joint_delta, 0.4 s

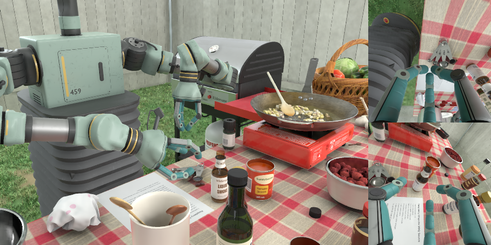R joints 87 34 -103 108 64 -18 122, 537 56 151, 32 83 -46, 93 -37 -2, 57, tips 0 -60 147, 21 12 147, -21 13 147. L joints 58 55 -43 144 -136 132 73, 325 220 140, 7 -18 -98, 76 64 -7, 7, tips 0 11 146, 10 -6 146, -10 -5 147. Torso joints 288. Camera 1067 -430 517, -71 62 -35, 66 75 -1

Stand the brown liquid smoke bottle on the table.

done
